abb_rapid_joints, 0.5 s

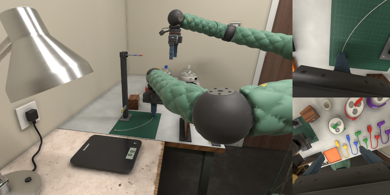R joints 104 44 -90 97 -79 98 -126, 806 -211 1057, 0 0 -100, 0 -100 0, 110. L joints 81 27 -89 88 82 -87 154, 846 37 774, 0 0 -100, 100 5 0, 0. Torso joints 547. Camera 615 799 1171, 32 -88 -35, -94 -34 0
T_ROB_R: MoveAbsJ [104.0,43.5,-90.4,96.9,-79.2,97.8,-125.9], vmax, fine, tool0;
T_ROB_R: g_MoveTo 110.0;
T_ROB_L: MoveAbsJ [81.2,27.2,-88.6,88.1,81.7,-86.8,153.9], vmax, fine, tool0;
T_ROB_L: g_MoveTo 0.0;
Set_torso [547.0];

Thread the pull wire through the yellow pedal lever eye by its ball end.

T_ROB_R: MoveAbsJ [104.2,43.5,-90.3,97.0,-79.1,97.9,-125.8], vmax, fine, tool0;
T_ROB_L: MoveAbsJ [83.8,29.6,-89.3,91.1,80.0,-85.6,147.0], vmax, fine, tool0;
T_ROB_L: g_MoveTo 0.1;
Set_torso [545.5];
